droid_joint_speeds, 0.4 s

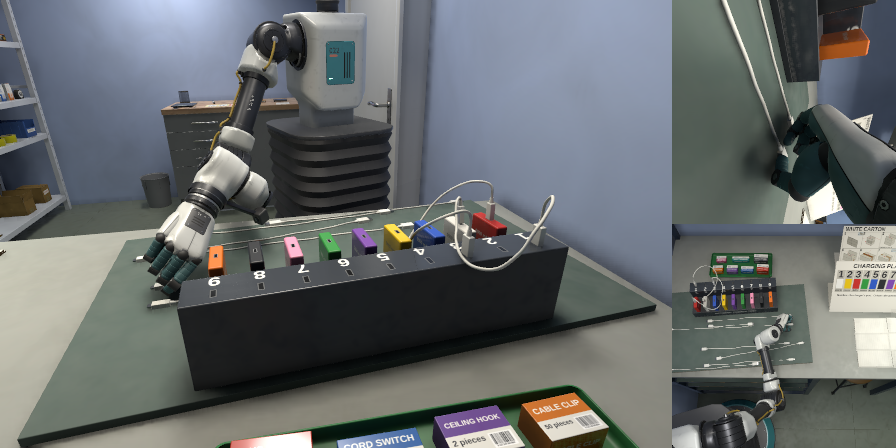R joints 14 29 87 -14 -63 1, 496 -541 14, -7 -66 -75, 99 -15 4, 6, tips 17 32 107, 18 62 108, 7 44 74, -10 40 65, -22 39 59. Torso joints 335. Base. Camera 1110 -523 347, -83 40 -39, 44 90 -2

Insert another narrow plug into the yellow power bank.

[0.00, 0.00, 0.00, 0.00, 0.00, 0.00, 1.00, 0.000, 0.013, 0.000, 0.000, -0.011, 0.000, 0.000, 0.000, 0.000, 0.000, 0.000, 0.000, 0.000, 0.000, 0.000, 0.000, 0.000, 0.000, 0.000]
